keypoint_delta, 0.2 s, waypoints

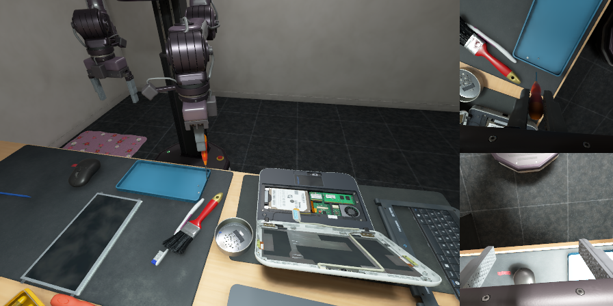R -371 302 683, 0 100 0, 97 0 -23, 110. L -83 323 446, 0 100 0, -12 0 99, 17. Camera 1227, -2 63 78, 100 4 0

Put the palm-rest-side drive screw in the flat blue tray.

R500500500500500500500500500 L519493496496501479494500513
